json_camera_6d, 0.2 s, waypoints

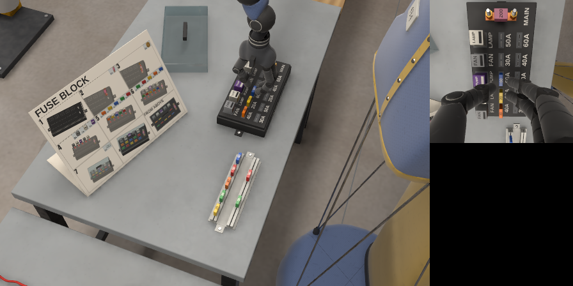R 123 -185 1547, -1 58 81, 91 34 -23, 19, tips 0 -22 176, 15 21 178, -15 20 178. Base. Camera 1251, 0 -58 -81
{"arm": {"position": [0.123, -0.185, 1.547], "rotation": [0.411, -0.740, 0.533, 0.912, 0.339, -0.233], "gripper": 0.019, "thumb": [0.000, -0.022, 0.176], "index": [0.015, 0.021, 0.178], "middle": [-0.015, 0.020, 0.178]}, "base": [0.000, 0.000, 0.000]}

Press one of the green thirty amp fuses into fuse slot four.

{"arm": {"position": [0.111, -0.125, 1.501], "rotation": [0.411, -0.743, 0.528, 0.912, 0.333, -0.240], "gripper": 0.021, "thumb": [0.000, -0.022, 0.176], "index": [0.015, 0.022, 0.178], "middle": [-0.015, 0.022, 0.178]}, "base": [0.000, 0.000, -0.001]}
